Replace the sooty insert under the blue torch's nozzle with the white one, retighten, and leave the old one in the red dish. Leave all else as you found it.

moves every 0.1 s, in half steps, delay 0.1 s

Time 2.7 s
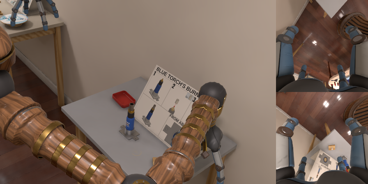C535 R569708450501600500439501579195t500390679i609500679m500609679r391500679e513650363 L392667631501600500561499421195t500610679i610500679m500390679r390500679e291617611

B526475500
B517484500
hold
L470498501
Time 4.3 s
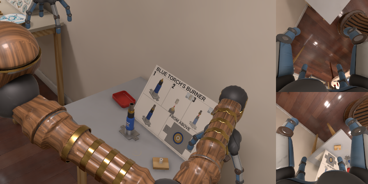C535 R583710449500600500439500579195t500390679i609500679m500609679r391500679e527650361 L410669626499600500553500415179t500599679i599500679m500401679r401500679e308612610

L546508465500534500500t500494500i489500500m500511500r511500500
L544512462500536500500t500495500i489500500m500511500r511500500
L546510463501536498500t500494500i489500500m500511500r511500500
L550512464501538498500t500493500i489500500m500511500r511500500
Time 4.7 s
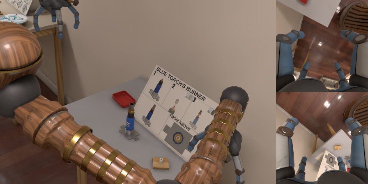C535 R583710449500600500439500579195t500390679i609500679m500609679r391500679e527650361 L421671619499600500528500404157t500591679i586500679m500414679r414500679e317614615

L551512462500538500500t500492500i489500500m500511500r511500500e558504522
L551512460498538499500t500492500i489500500m500512500r511500500
L551512462498538499500t500491500i488500500m500512500r512500500
L549514462501536498500t500491500i488500500m500512500r512500500
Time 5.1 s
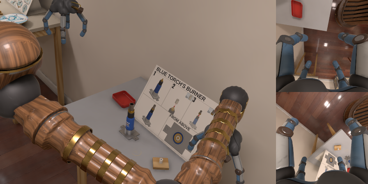C535 R584710449500600500439500579195t500390679i609500679m500609679r391500679e527650361 L431674612499600500503500400135t500582679i574500679m500427679r426500679e326615618

L548512463501536498500t500491500i488500500m500512500r512500500
L548512463500538500500t500491500i488500500m500512500r512500500e561506514
L549514462500538500500t500489500i488500500m500512500r512500500e561504512
L551514462501536498500t500488500i495500500m500505500r505500500
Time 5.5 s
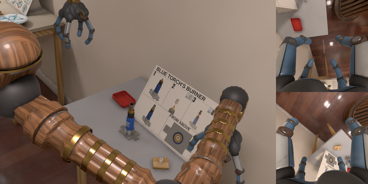C535 R584710449500600500439500579195t500390679i609500679m500609679r391500679e527650361 L444677603499600500470500404105t500568679i557500679m500443679r443500679e342617622

L550516464499538497500t500488500i495500500m500504500r505500500
L548516463498538499500i499500500m500501500r501500500
L548516463500536500500t500493498i486500497m500514497r514500497
L548516463501536498500t500497500i499500500m500501500r501500500e567506501
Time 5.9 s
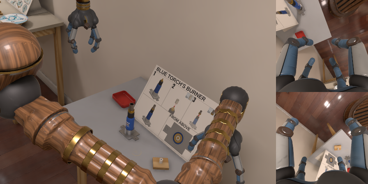C535 R584710449500600500439500579195t500390679i609500679m500609679r391500679e527650361 L454681596499600500447499415090t500557679i553500679m500447679r447500679e352619623

L548516463501538498500t500495499i495500499m500505499r505500499
L548516465501538498500t500498501i505500501m500495501r495500501
L548518465501538498500
L548520463500538500500
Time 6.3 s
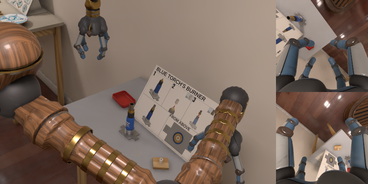C535 R584710448500600500439500579195t500390679i609500679m500609679r391500679e527650361 L465685588500600501425500434081t500552679i549500678m500451678r451500678e366621623

R497498501 L548520463500538500500e566508493
L548520465499536497500e563508489
L546520465499536497500
L546520465501538498500
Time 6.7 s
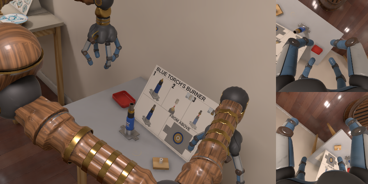C535 R584710449500600500439500579195t500390679i609500679m500609679r391500679e527650361 L478690579499600500408499461084t500552679i552500679m500448679r448500679e382624621

L545520467501538498500
L545522467501536498500
L545524467501536498500e561510481
L546524465500538500500e558508479
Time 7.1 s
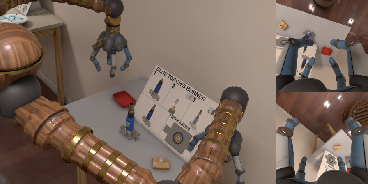C535 R584710449500600500439500579195t500390679i609500679m500609679r391500679e527651361 L489695571500600501401500489084t500552679i552500679m500448679r448500679e395627617

L545524467498538499500e558510477
L545526467499538497500
L542528468501536498500
L545522467501536498500
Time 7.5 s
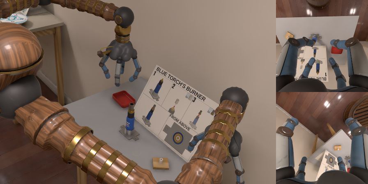C535 R584710449500600500439500579195t500390679i609500679m500609679r391500679e527650361 L498701565499600500401499515084t500552679i552500679m500448679r448500679e404628614

L542526468501536498500e549530472
L540524469501534498500e545530473
L532520475501528498500
L525514481501522498500
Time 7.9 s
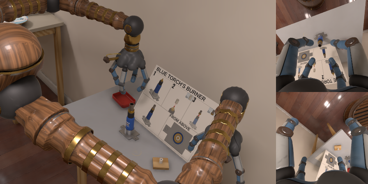C535 R584710449500600500439500579195t500390679i609500679m500609679r391500679e527650361 L509707557499600500409499542084t500552679i552500679m500448679r448500679e417634607

L517510487499516497500
L510506491499516497500
L501502496501544498500
L497498501501576498500e508490496
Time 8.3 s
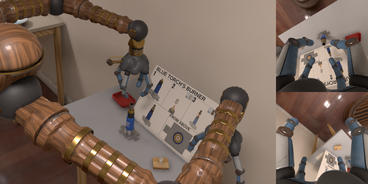C535 R584710449500600500439500579195t500390679i609500679m500609679r391500679e527650361 L512709555500600500416500555084t500552679i552500679m500448679r448500679e420635605

L496498501500592500500
L496498501500594500500e505490497
L496500499500594500500
L497498501501594498500e505494497
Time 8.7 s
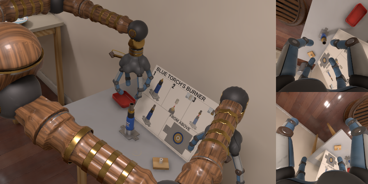C535 R584710449500600500439500579195t500390679i609500679m500609679r391500679e527650361 L512709555500600500480500598084t500552679i552500679m500448679r448500679e420632605

L497498501501594498500
L496498501500594500500e505492497
L496498501500594500500
L497498501500594500500e505492497
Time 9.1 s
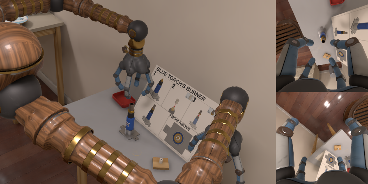C535 R584710449500600500439500579195t500390679i609500679m500609679r391500679e527650361 L512709555500600500550500587084t500552679i552500679m500448679r448500679e420631605

L496498499500594500500
L496498499501588498500
L496498499501554498500e503500497
hold
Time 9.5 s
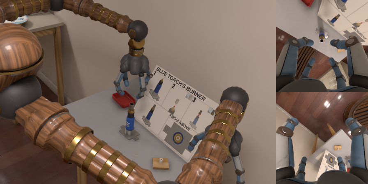C535 R584710449500600500439500579195t500390679i609500679m500609679r391500679e527650361 L512709555500600500590500544084t500552679i552500679m500448679r448500679e420630605

L497498501500502500500
hold
L497498501
hold
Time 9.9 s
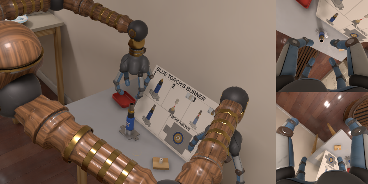C535 R584710449500600500439500579195t500390679i609500679m500609679r391500679e527650361 L512709555500600500590500543084t500552679i552500679m500448679r448500679e420630605

hold
L494498500
L494496500
hold
hold
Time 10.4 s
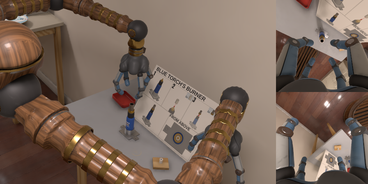C535 R584710449500600500439500579195t500390679i609500679m500609679r391500679e527650361 L512708555500600500590500543084t500552679i552500679m500448679r448500679e420630605

hold
L498520506500516500500t500494500i495500500m500505500r505500500
L501542511500532500500
L501558511500538500500t500494500i495500500m500505500r505500500e506526494
L501564509501538498500t500494500i495500500m500505500r505500500e506526494
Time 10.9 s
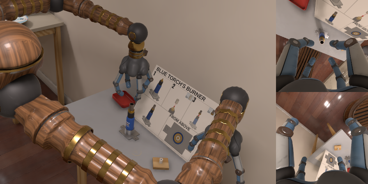C535 R584710448500600500439500579195t500390679i609500679m500609679r391500679e527650361 L512713556500600500595500532076t500547679i548500679m500452679r452500679e420632605

L499564508501538498500t500494500i495500500m500505500r505500500
L498562506500534500500t500494500i495500500m500505500r505500500
L497556503500520500500t500494500i495500500m500505500r505500500
L496552501t500494500i495500500m500505500r505500500
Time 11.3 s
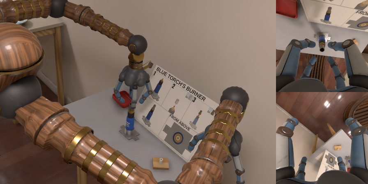C535 R584710449500600500439500579195t500390679i609500679m500609679r391500679e527650361 L513727558499600500600501504063t500540679i543500679m500457679r457500679e421638604

L496540499t500494500i495500500m500505500r505500500
L496530499501500498500t500494500i495500500m500505500r505500500e504514493
L497518501t500494500i495500500m500505500r505500500
L497510501t500494500i495500500m500505500r505500500
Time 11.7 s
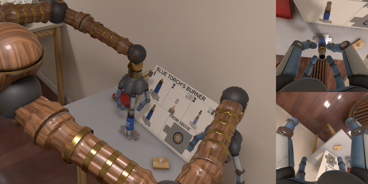C535 R584710449500600500439500579195t500390679i609500679m500609679r391500679e527650361 L513737558500600500600500501049t500532679i537500679m500463679r463500679e421644602

Lt500494500i495500500m500505500r505500500
L496502501t500494500i495500500m500505500r505500500
Lt500494500i495500500m500505500r505500500
Lt500494500i495500500m500505500r505500500
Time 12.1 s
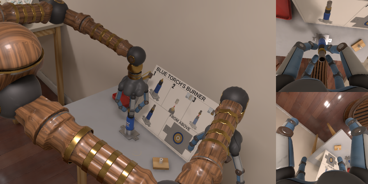C535 R584710449500600500439500579195t500390679i609500679m500609679r391500679e527650361 L513739558500600500600500501036t500525679i531500679m500469679r469500679e421644602

L498498499t500499499i495500500m500505500r505500500
Li495500500m500505500r505500500
Li494500500m500505500r505500500
L496498501i494500500m500506500r506500500
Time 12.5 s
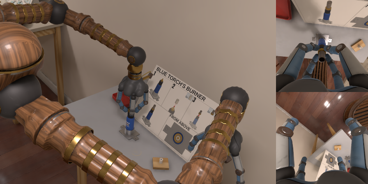C535 R584710449500600500439500579195t500390679i609500679m500609679r391500679e527650361 L513739558500600500600500501027t500523679i524500679m500476679r476500679e421644602

Li494500500m500503500r506500500
Lt500494498i492500496m500508496r508500496
L497500501500498500500t500484491i478500486m500522486r522500486
L497500501500484500500t500476485i466500475m500534476r534500475
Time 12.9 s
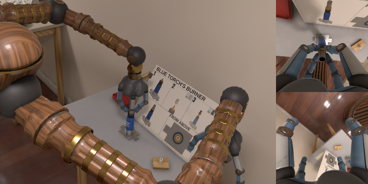C535 R584710449500600500439500579195t500390679i609500679m500609679r391500679e527650361 L513739558500600500600500501025t500522679i522500680m500478680r478500680e421644602

L497498501500468500500t500475483i464499473m500536474r537500473
L497496501500448500500t500475484i464498474r536501474
L497496501501432498500m496535475r535503475e501512496
L496496501501420498500t500476485i465494475m493535475r535507475
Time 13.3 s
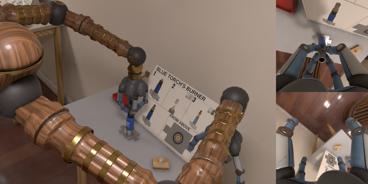C535 R584710449500600500439500579195t500390679i609500679m500609679r391500679e527650361 L513739558500600500597500524021t500520678i520504678m504479678r480496678e421646602

L496494501500410500500t500482489i472491482m490529482r529511481e499516496
L496494501500404500500i473487482m487528482r529513481
L496494501500402500500t500479487i469486479m486532479r533514478e499514496
L497494501500402500500t500478486i468487477m487534477r535513476
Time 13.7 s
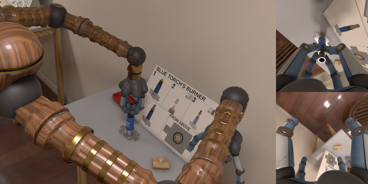C535 R584710449500600500439500579195t500390679i609500679m500609679r391500679e527650361 L513739558500600500562500579020t500520678i519506678m506480678r479494678e419650602

L500496500500402500500t500476485i467490476m492535475r538511473
L502496501500402500500i469492477m496535475e501522492
L502496501501402498500t500477485i470493478r540508472
L501496503500402500500
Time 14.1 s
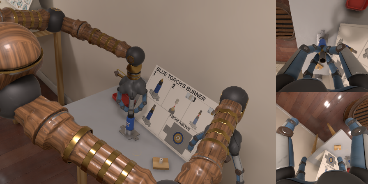C535 R583710449500600500439500579195t500390679i609500679m500609679r391500679e527650361 L512739558500600500483500598021t500520678i517500677m498479678r476499679e417656601

L503496503500404500500e501522490
L503496505500404500500
L501496504500402500500e504522489
L500496506500402500500
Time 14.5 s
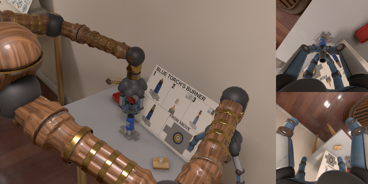C535 R584710448500600500439500579195t500390679i609500679m500609679r391500679e527650361 L512739557500600500427500568021t500520678i517501677m499479678r476499679e416660600

L500496506500402500500
L500496506500402500500e503526486
L497496508500402500500
L497496508500402500500e501526485
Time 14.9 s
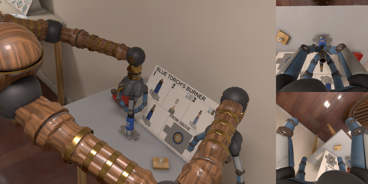C535 R584710448500600500439500579195t500390679i609500679m500609679r391500679e527650361 L513739557500600500400500491021t500520678i517500677m499479678r476499679e415668597

L496496507500402500500t499477485i470493479m496535475r540509471e501526485
L494496506500402500500e499530483
L494496506500402500500e498532480
L492496506500402500500e498532480
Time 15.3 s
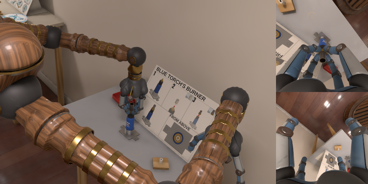C535 R584710448500600500439500579195t500390679i609500679m500609679r391500679e527650361 L514739557500600500433500426021t500520678i517500677m498479678r476499679e415675593

L492496504500402500500t499477485i471492479e499534478
L491496503500400500500
L491496501500398500500e500534475
L491496501500398500500t499481489i476497485m497529482r534504478e500532475
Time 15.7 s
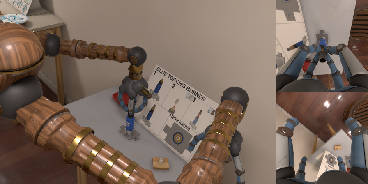C535 R584710449500600500439500579195t500390679i609500679m500609679r391500679e527650361 L514739558500600500493500400021t500520678i518500677m498480678r476500679e414681590

L490496499500398500500t500492496i491497495m499512494r514503493e501534471
L490496499500402500500t500501500i500499500m500499500r500500501e502532469
L492496497502438501500i501499500r499501500
L493498496502478501500t500501499i501498499m499498500r498501500
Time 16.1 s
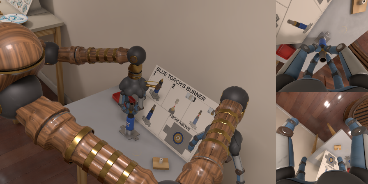C535 R584710449500600500439500579195t500390679i609500679m500609679r391500679e527650361 L513739558500600499565499424023t500522679i519502678m500479678r476499680e413688584

Lt500501499i501498499m499498500r498501499
Lt500504499i504498498m499495499r495500499
Lt500506500i506498500m500494500
Lt500504501i507498500r497500500
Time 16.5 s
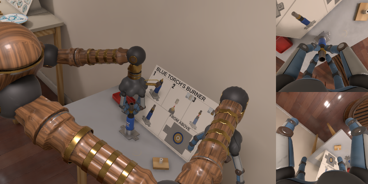C535 R584710449500600500439500579195t500390679i609500679m500609679r391500679e527650361 L513739558500600500572500431032t500526678i524501678m499475678r472500679e413689583

L497498501501506498500i504499501m501497501r499500500
L497498501501540498500
L497496501500578500500e507468523
L498494499500596500500
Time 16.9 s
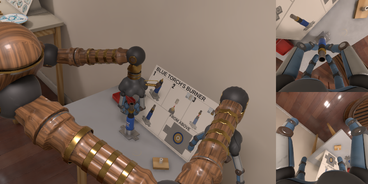C535 R584710449500600500439500579195t500390679i609500679m500609679r391500679e527650361 L513739558500600501556500417038t500529679i529500678m500471679r470500679e413687586

L498496499500600500500e508460528
L496496501500600500500
L495494503499600502500e509460524
L496494499497600501500
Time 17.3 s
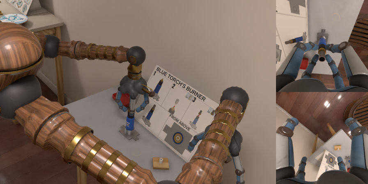C535 R584710449500600500439500579195t500390679i609500679m500609679r391500679e527650361 L513738558500600501492501400038t500529679i529500678m500471679r470500679e414681590

L498496499498600499500e508460520
L497496501500600500500
L497494501500600500500
L496496499500598500500e511466512
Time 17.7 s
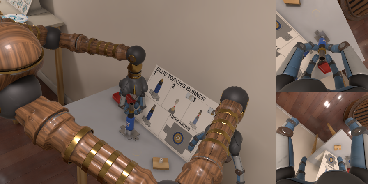C535 R584710449500600500439500579195t500390679i609500679m500609679r391500679e527650361 L513737558500600501419501441038t500529679i529500678m500471679r470500679e415671596

L496496501500596500500
L497494501499596502500
L497496501499596502500e512468508
L498496499498596499500
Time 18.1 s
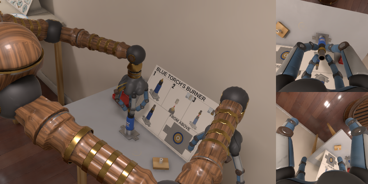C535 R584710449500600500439500579195t500390679i609500679m500609679r391500679e527650361 L513737558500600501401500512038t500529679i529500678m500471679r470500679e417663599

L497494501498594499500e508470507
L496496501500594500500
L496496501500596500500e511472504
L496496499500596500500
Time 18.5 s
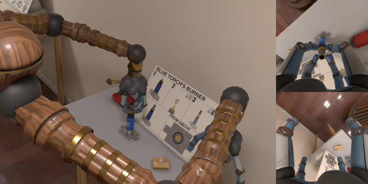C535 R584710449500600500439500579195t500390679i609500679m500609679r391500679e527650361 L513737558500600500427500568038t500529679i529500678m500471679r470500679e417658600

L497494501500594500500e509474503
L497496501500594500500
L497496501500596500500e510476501
L496496499500596500500
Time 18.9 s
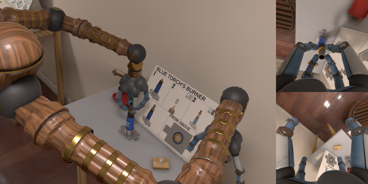C535 R584710449500600500439500579195t500390679i609500679m500609679r391500679e527650361 L513736558500600500491500600038t500529679i529500678m500471679r470500679e418653602

L498494499501596498500t500496500i497500500m500504500r504500500
L496498499500596500500t500495500i496500500m500505500r505500500e508478501
L496498501500594500500t500495500i496500500m500505500r505500500
L497496501500594500500t500495500i496500500m500505500r505500500
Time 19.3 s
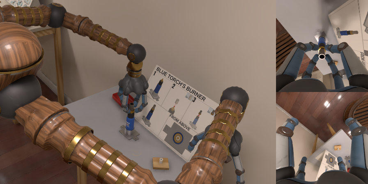C535 R584710449500600500439500579195t500390679i609500679m500609679r391500679e527650361 L513736558500600500561500579032t500526679i527500679m500474679r473500679e420648602

L496498501500596500500t500495500i496500500m500505500r505500500e509482499
L497498501500596500500t500495500i495500500m500506500r505500500
L498498499500594500500t500495500i495500500m500506500r505500500
L496498499498544499500t500495500i495500500m500506500r506500500
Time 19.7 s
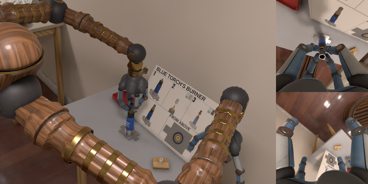C535 R584710449500600500439500579195t500390679i609500679m500609679r391500679e527650361 L513736558500600500600500510019t500519679i522500679m500480679r479500679e421643603

L496498501498468499500t500500499i495500500m501501499r506500500e501504498
L496500501500418500500t500501499i495500500r501500499
L497500501500404500500t500491496i491500495m499512494r510501494
L497500501500404500500t500483492i481499488m499523488r521501487e499518496
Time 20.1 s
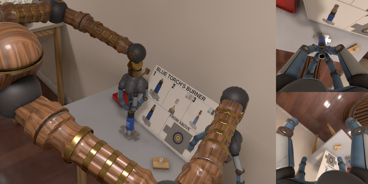C535 R584710449500600500439500579195t500390679i609500679m500609679r391500679e527650361 L513735558500600500593500536019t500519679i519501680m500481679r481499680e420646603

L497500501500404500500t500477487i472499480m499531480r530502480
L496498501500404500500i473499482m499531480
L496498501500404500500e502518494
L498498499502406501500
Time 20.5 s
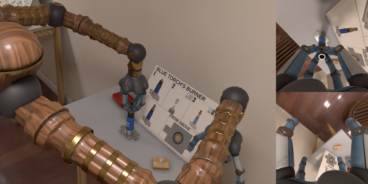C535 R584710449500600500439500579195t500390679i609500679m500609679r391500679e527650361 L513736558500600499553500585014t500517679i517500678m500483679r483499679e419649602

L498498499502406501500
L496498501500404500500e501522492
L497498501500404500500
L497498501500406500500
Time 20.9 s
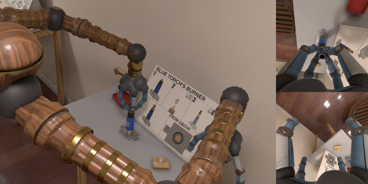C535 R584710449500600500439500579195t500390679i609500679m500609679r391500679e527650361 L513735558500600500483500599014t500517679i517500678m500483679r483500679e418653602

L496498501500406500500e501522492
L497498501500404500500
L497498501500404500500
L497498501500404500500e502526488
